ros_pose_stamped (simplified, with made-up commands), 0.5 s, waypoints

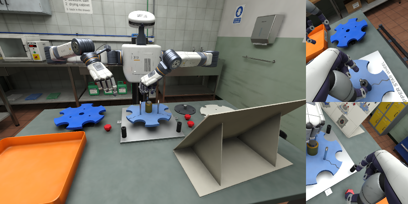R 534 -192 181, -10 15 -98, 82 57 1, 35, tips 15 12 124, 15 81 125, 7 44 74, -10 40 66, -22 39 59. L 457 -8 139, -26 -1 -97, -4 100 0, 23, tips 15 -20 124, 15 -73 125, 7 -43 74, -10 -40 66, -21 -39 59. Base. Camera 1155 -106 420, -88 17 -44, 17 98 3
right_pose: {position: {x: 0.5338, y: -0.1924, z: 0.1814}, orientation: {x: -0.463, y: -0.882, z: -0.044, w: 0.077}}
right_gripper: {position: 0.0353}
right_thumb: {thumb_x: 0.0155, thumb_y: 0.0122, thumb_z: 0.1238}
right_index: {index_x: 0.0154, index_y: 0.0811, index_z: 0.1251}
right_middle: {middle_x: 0.0066, middle_y: 0.0438, middle_z: 0.0744}
right_ring: {ring_x: -0.0102, ring_y: 0.0399, ring_z: 0.0659}
right_little: {little_x: -0.0216, little_y: 0.0394, little_z: 0.0593}
left_pose: {position: {x: 0.4573, y: -0.0084, z: 0.1388}, orientation: {x: 0.019, y: -0.991, z: 0.000, w: 0.129}}
left_gripper: {position: 0.0230}
left_thumb: {thumb_x: 0.0152, thumb_y: -0.0202, thumb_z: 0.1243}
left_index: {index_x: 0.0149, index_y: -0.0733, index_z: 0.1252}
left_middle: {middle_x: 0.0065, middle_y: -0.0430, middle_z: 0.0737}
left_ring: {ring_x: -0.0097, ring_y: -0.0399, ring_z: 0.0659}
left_little: {little_x: -0.0209, little_y: -0.0387, little_z: 0.0591}
base: {forward: 0.0000, left: 0.0000, turn_left: 0.000}

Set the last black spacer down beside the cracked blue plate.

right_pose: {position: {x: 0.5310, y: -0.1933, z: 0.1810}, orientation: {x: -0.460, y: -0.884, z: -0.043, w: 0.076}}
right_gripper: {position: 0.0352}
right_thumb: {thumb_x: 0.0156, thumb_y: 0.0123, thumb_z: 0.1238}
right_middle: {middle_x: 0.0066, middle_y: 0.0438, middle_z: 0.0745}
right_ring: {ring_x: -0.0102, ring_y: 0.0398, ring_z: 0.0659}
right_little: {little_x: -0.0214, little_y: 0.0397, little_z: 0.0590}
left_pose: {position: {x: 0.4578, y: -0.0074, z: 0.1336}, orientation: {x: 0.020, y: -0.991, z: 0.000, w: 0.130}}
left_gripper: {position: 0.0228}
left_thumb: {thumb_x: 0.0152, thumb_y: -0.0203, thumb_z: 0.1243}
left_index: {index_x: 0.0148, index_y: -0.0730, index_z: 0.1252}
left_middle: {middle_x: 0.0065, middle_y: -0.0431, middle_z: 0.0739}
left_ring: {ring_x: -0.0097, ring_y: -0.0399, ring_z: 0.0661}
left_little: {little_x: -0.0206, little_y: -0.0387, little_z: 0.0591}
base: {forward: 0.0000, left: 0.0002, turn_left: 0.000}
